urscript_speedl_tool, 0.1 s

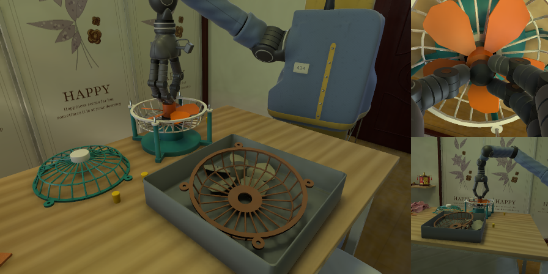R -114 219 778, 0 100 0, -45 0 -89, 19, tips 0 -22 176, 15 19 178, -15 20 178. Base. Camera 384, 0 43 90, 100 1 0

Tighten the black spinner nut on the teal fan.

speedl(in_tool([0.006, -0.001, 0.001, 0.03, -0.01, 1.16]), a=5)
rq_move(249)
set_thumb([0.000, 0.000, 0.000])
set_index([0.000, 0.000, 0.000])
set_middle([0.000, 0.000, 0.000])
set_base([0.000, 0.000, 0.00])
